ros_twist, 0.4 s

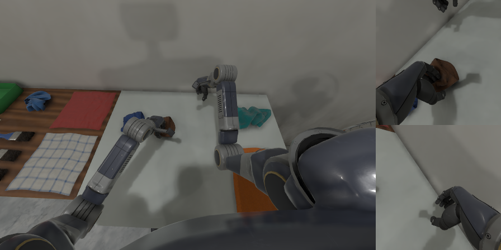R 584 -243 903, 1 1 -100, 99 13 1, 36, tips 15 21 124, 21 72 125, 4 73 125, -13 73 122, -28 75 109. L 471 5 830, 0 0 -100, -90 43 0, 35, tips 15 -24 124, 21 -73 125, 4 -74 125, -13 -70 121, -28 -73 109. Base. Head -17 57. Camera 100 -21 1431, 52 -16 -84, -29 -96 0

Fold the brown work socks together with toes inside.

right_twist: {linear: {x: 0.000, y: 0.000, z: 0.000}, angular: {x: 0.00, y: 0.00, z: 0.00}}
right_gripper: {position: 0.036}
right_thumb: {thumb_x: 0.000, thumb_y: 0.000, thumb_z: 0.000}
right_index: {index_x: 0.000, index_y: 0.000, index_z: 0.000}
right_middle: {middle_x: 0.000, middle_y: 0.000, middle_z: 0.000}
right_ring: {ring_x: 0.000, ring_y: 0.000, ring_z: 0.000}
right_little: {little_x: 0.000, little_y: 0.000, little_z: 0.000}
left_twist: {linear: {x: -0.005, y: 0.002, z: 0.024}, angular: {x: 0.00, y: 0.00, z: -0.03}}
left_gripper: {position: 0.030}
left_thumb: {thumb_x: 0.000, thumb_y: -0.004, thumb_z: 0.000}
left_index: {index_x: 0.000, index_y: 0.009, index_z: 0.000}
left_middle: {middle_x: 0.000, middle_y: 0.008, middle_z: -0.001}
left_ring: {ring_x: 0.000, ring_y: 0.004, ring_z: 0.000}
left_little: {little_x: 0.000, little_y: 0.003, little_z: 0.000}
cmd_vel: {linear: {x: 0.000, y: 0.000}, angular: {z: 0.000}}
head: {pan: 0.00, tilt: 0.00}
